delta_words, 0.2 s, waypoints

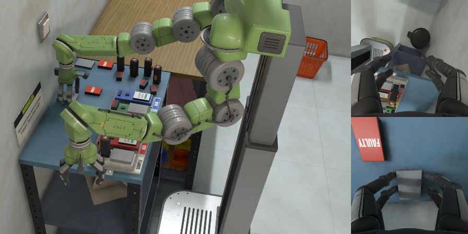R -343 1208 1426, 0 100 0, -14 0 -99, 61, tips 19 -39 146, 18 38 146, -18 39 146, -18 -39 146. L -194 1062 871, 0 100 0, -99 0 -13, 76, tips 18 46 146, 18 -46 147, -18 -46 147, -18 46 147. Base. Camera 1226, 6 67 74, 100 -9 0

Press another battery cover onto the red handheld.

R down 3 away 1 tipaway 0 open 1t500500500i500500500m500500500r500500500 L right 0 open 1i500499500m500499500r500500500 B500500500
